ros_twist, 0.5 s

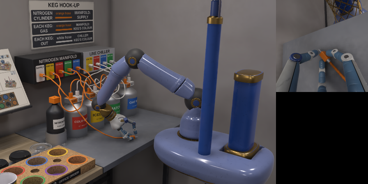R 416 8 21, -47 -52 -71, 47 54 -70, 25, tips 0 -20 146, 18 11 146, -17 10 147. Base. Camera -568 1346 702, 56 -79 -26, -81 -58 2

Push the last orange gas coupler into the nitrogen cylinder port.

twist: {linear: {x: 0.000, y: 0.000, z: -0.007}, angular: {x: 0.00, y: 0.00, z: 0.00}}
gripper: {position: 0.025}
thumb: {thumb_x: 0.000, thumb_y: 0.000, thumb_z: 0.000}
index: {index_x: 0.000, index_y: 0.000, index_z: 0.000}
middle: {middle_x: -0.002, middle_y: 0.003, middle_z: 0.000}
cmd_vel: {linear: {x: 0.000, y: 0.000}, angular: {z: 0.000}}
